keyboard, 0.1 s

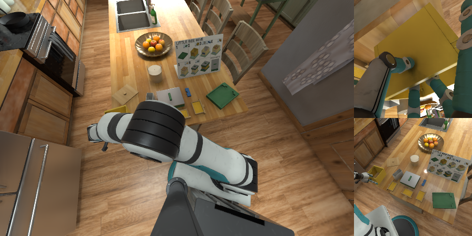R -368 717 246, -13 92 36, -32 -38 87, 10, tips 0 -10 144, 96 -31 142, 7 13 147, -6 13 147, -100 -33 140. Base. Camera 858, 0 91 42, 100 0 0

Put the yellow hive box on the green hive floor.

> d3 r12 w1
